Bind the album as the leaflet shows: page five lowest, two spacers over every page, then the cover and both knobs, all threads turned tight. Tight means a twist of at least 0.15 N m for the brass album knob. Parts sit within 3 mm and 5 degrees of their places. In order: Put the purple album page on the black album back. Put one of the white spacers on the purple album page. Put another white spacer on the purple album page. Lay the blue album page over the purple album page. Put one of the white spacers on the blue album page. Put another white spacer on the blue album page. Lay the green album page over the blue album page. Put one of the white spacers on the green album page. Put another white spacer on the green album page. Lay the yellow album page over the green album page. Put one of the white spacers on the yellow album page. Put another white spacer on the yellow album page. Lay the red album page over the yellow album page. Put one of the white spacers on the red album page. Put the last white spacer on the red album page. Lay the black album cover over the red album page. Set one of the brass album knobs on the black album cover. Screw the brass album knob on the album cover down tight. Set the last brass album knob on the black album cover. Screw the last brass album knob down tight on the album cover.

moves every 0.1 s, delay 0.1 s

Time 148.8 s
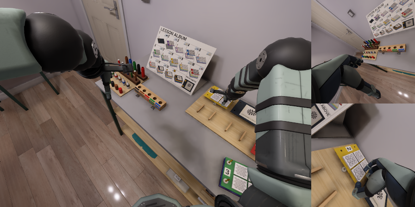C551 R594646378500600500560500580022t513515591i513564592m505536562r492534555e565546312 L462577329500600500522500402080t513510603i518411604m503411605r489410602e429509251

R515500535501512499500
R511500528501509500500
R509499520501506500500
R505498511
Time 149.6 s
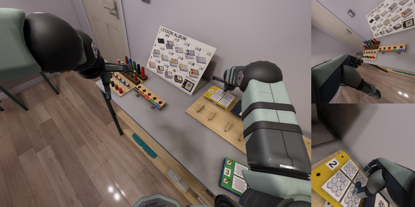C551 R600647392500600501571499570022t513515591i513564592m505536562r492534555e564560316 L462577329500600500522500402080t513510603i518411604m503411605r489410602e429509250

hold
Rt500499501i500502501m500500501
Rt500492507i500512504m499504510r500500505
Rt500478511i501530504m498521529r499506523
Rt500466505i503537499m498555532r497540540
Rt499464491i504531493m499567516r497564530
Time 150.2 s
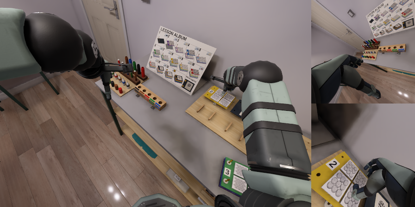C551 R600647392500600501571499571054t513500601i514586597m504547585r491536572e564560316 L462577329500600500522500402080t513510603i518411604m503411605r489410602e429509251

Rt498476488i504517493m500549500r499563508
Rt499487490i502507496m500522494
Rt500493494m500509496r501515493
Rr500509495
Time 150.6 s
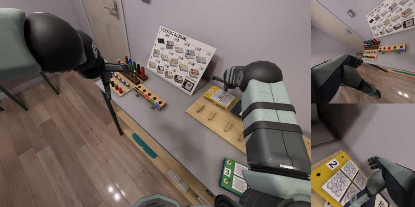C551 R600647392500600501571499571081t512470590i518609590m503607593r489603592e564560316 L462577329500600500522500402080t513510603i518411604m503411605r489410602e429509250

R497504499t500505504i500497503m500497503r500501501
R494515499t500504504i500495504
R493519499t500504504
R495517498t500501500i500499500m501500500
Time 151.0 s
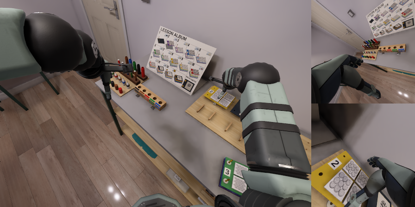C551 R599651392500600501571499571081t512473593i518606593m503606595r489606591e563564317 L462577329500600500522500402080t513510603i518411604m503411605r489410602e429509251

R498512498t500504502i500499501m500499500
R499508498t501500500m500500501
R499505498t500499499i500501500m500499500
Rt500502501i500498501m500498501
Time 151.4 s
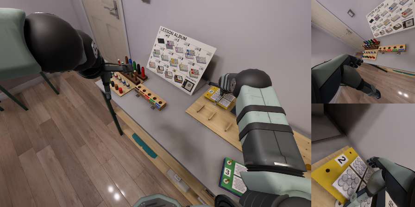C551 R598657392500600501571499571081t513475594i518605594m503605596r489606592e563567318 L462577329500600500522500402080t513510603i518411604m503411605r489410602e429509250

R500500499t499500500i500499501m500501500
Rm500501500
Rt500499500
Rt500501501i500498502m500496503r500497502
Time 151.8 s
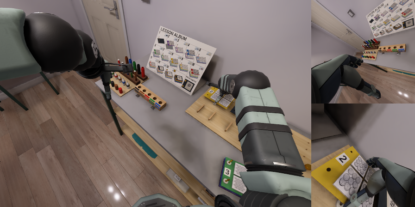C551 R598657392500600501571499571081t512475594i518604595m503605596r489606592e563568318 L462577329500600500522500402080t513510603i518411604m503411605r489410602e429509250

Rt500504503i500495504m500495504r500494505
Ri500494504m500495504r500496503
Rt500503502i500493504m500494503r500495503
Rt501502502m500494503r500495503
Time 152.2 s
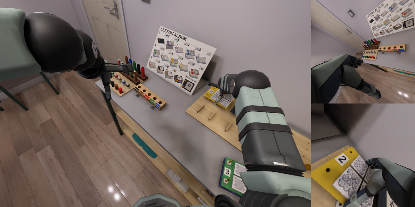C551 R598657393500600502571499571081t512478597i517599599m503601599r489600596e563568318 L462577329500600500522500402080t513510603i518411604m503411605r489410602e429509251

Rt501502502
Rt500503502
Ri500499500m500498500r500498501
Rt500505501i500497501m500497500r500495503
Rt500508502i500495502m500495501r500497502
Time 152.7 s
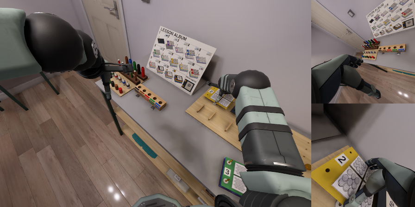C551 R598657393500600502571498571081t513480598i517597600m503599600r489596599e563568318 L462577329500600500522500402080t513510603i518411604m503411605r489410602e429509251

Rt500509503i500493503m500495502r500498501
Rr500496501
hold
Rr500497501
Rr500498501
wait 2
Rr499505498
Rr498505498
Rr498505498
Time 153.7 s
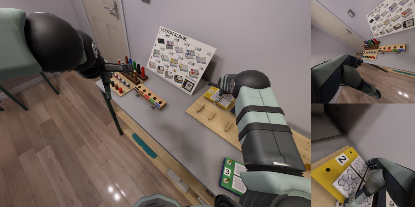C551 R598656393501600502571498571081t513481598i517596600m503599600r488600598e563568318 L462577329500600500522500402080t513510603i518411604m503411605r489410602e429509251

Rr499505497
Rr500505497
Rr500505497
Rr500505497
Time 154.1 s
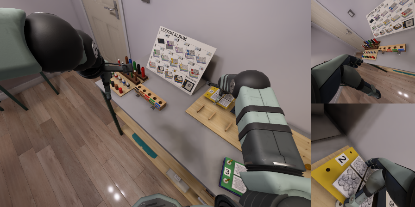C551 R598656393501600502571498571081t513481598i517596600m503599600r487605595e563568318 L462577329500600500522500402080t513510603i518411604m503411605r489410602e429509251

hold
R499501498
hold
hold
R499496498
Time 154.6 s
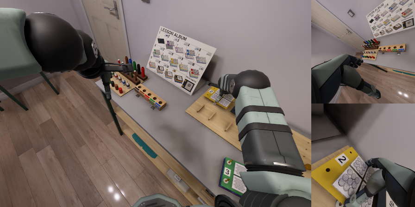C551 R598656393501600502571498570081t513480598i517596600m503598600r487609592e563568318 L462577329500600500522500402080t513510603i518411604m503411605r489410602e429509251

R499491498
R499485499
R499482499
R499487498
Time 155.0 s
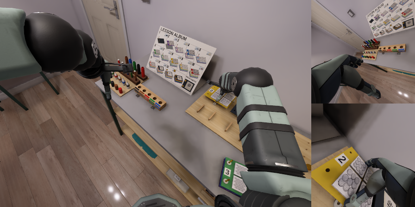C552 R598651392500600501571499571081t513480598i518596600m503598601r487609592e563563317 L462577329500600500522500402080t513510603i518411604m503411605r489410602e429509250

hold
hold
hold
B501502497
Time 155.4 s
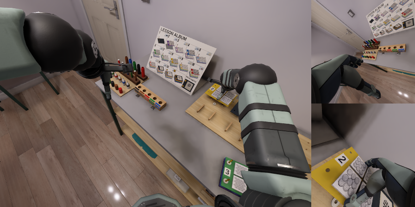C551 R598651392500600501571499571081t513480598i518596600m503598601r487609592e563562317 L462577329500600500522500402080t513510603i518411604m503411605r489410602e429509250

R499498499 B504506489
B507513477
B511520465
B515526454
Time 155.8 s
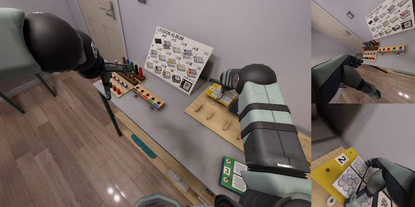C551 R597651393500600501571499571081t513480598i518596600m503598601r487609592e562562317 L461577329500600500522500402080t513510603i518411604m503411605r489410602e427509252

B519530445
B522535437
B524538431
B525539427
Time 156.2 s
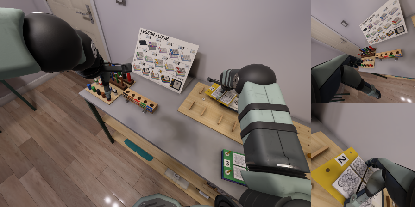C551 R598650393500600501571499571081t513480598i518596600m503598601r487609592e563563316 L461577330500600500522500402080t513510603i518411604m503411605r489410602e427509254

B526540426
B525540426
B524539428
B523536433
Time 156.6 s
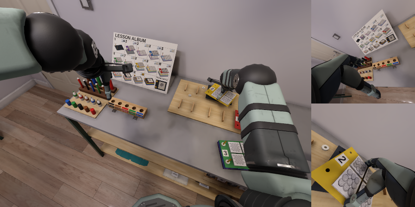C551 R598650392500600501571499571081t513480598i518596600m503598601r487609592e564562316 L462577329500600500522500402080t513510603i518411604m503411605r489410602e428509253

B521533439
B518530446
B515525455
B511518466
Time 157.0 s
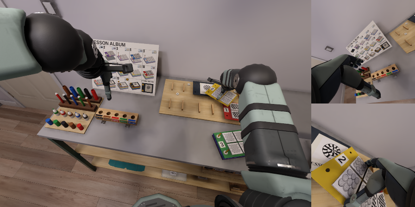C552 R598651392500600501571499571081t513480598i518596600m503598601r487609592e564562316 L462577329500600500522500402080t513510603i518411604m503411605r489410602e429509252

B507512478
B503505491
hold
hold
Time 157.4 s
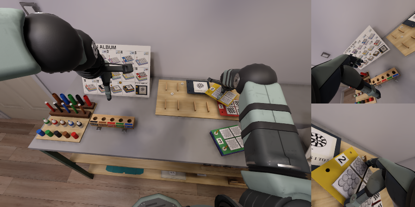C552 R598650392500600501571499571081t513480598i518596600m503598601r487609592e564562317 L462577329500600500522500402080t513510603i518411604m503411605r489410602e430509250

hold
hold
hold
R498496485500495500500
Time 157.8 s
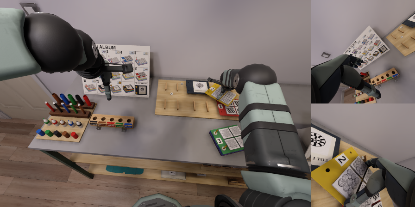C551 R598650392500600501571499571081t513480598i518596600m503598601r487609592e563562317 L462577329500600500522500402080t513510603i518411604m503411605r489410602e429509251

R499494471500489500500
R499492461500486500500
R498492458500483500500
R497492458500482500500
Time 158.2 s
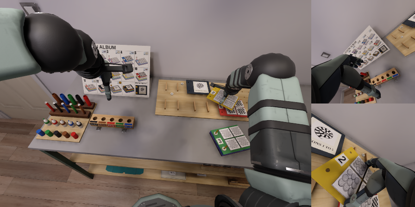C551 R598648378500600501554499584081t513480598i518596600m504598601r487609592e568548312 L462577329500600500522500402080t513510603i518411604m503411605r489410602e429509251

R497493460500481501500
R498493462499481501500
R498493462499482500500
R498494462500482500500
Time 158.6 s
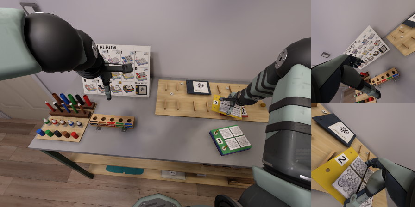C551 R597646361500600501528499596081t513480598i518596600m504598601r487609592e575538304 L462577329500600500522500402080t513510603i518411604m503411605r489410602e429509251

R498494462500481500500 L499499498
R498495462499481500500
R498496461499481500500
R498498459500482500500
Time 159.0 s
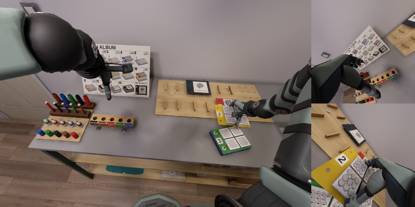C551 R596644346500600501504499600081t513480598i518596600m504598601r487609592e583533297 L462577329500600500522500402080t513510603i518411604m503411605r489410602e429509251

R497499460500483500500
R497500466500486500500
R498501473500489500500
R499501485
